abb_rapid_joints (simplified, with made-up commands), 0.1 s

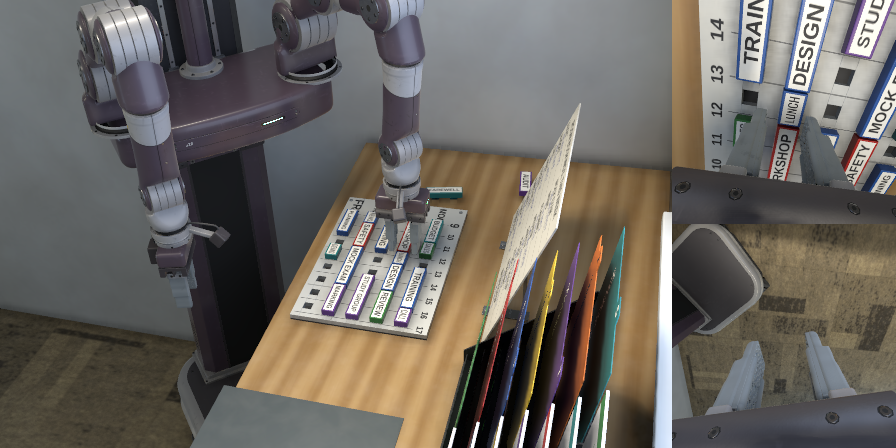R joints 0 43 19 127 0 -10 116, 317 -189 77, 0 0 -100, 90 -43 0, 42. L joints 10 49 23 113 0 -5 128, 348 240 41, 0 0 -100, -67 -74 0, 35. Torso joints 807. Base. Camera 1584 -375 1106, -75 29 -59, 41 91 -8
T_ROB_R: MoveAbsJ [-0.1,43.4,19.4,126.9,-0.4,-9.8,115.9], v10, fine, tool0;
T_ROB_R: g_MoveTo 41.9;
T_ROB_L: MoveAbsJ [10.2,48.8,23.2,113.2,-0.1,-5.1,128.0], v10, fine, tool0;
T_ROB_L: g_MoveTo 34.9;
Set_torso [806.6];
Set_base [0.0,0.0,0.0];

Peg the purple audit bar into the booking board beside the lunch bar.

T_ROB_R: MoveAbsJ [-0.2,43.4,19.4,126.9,-0.2,-9.7,115.8], v10, fine, tool0;
T_ROB_L: MoveAbsJ [19.0,47.2,23.5,114.0,0.3,-4.5,119.5], v400, fine, tool0;
T_ROB_L: g_MoveTo 39.7;
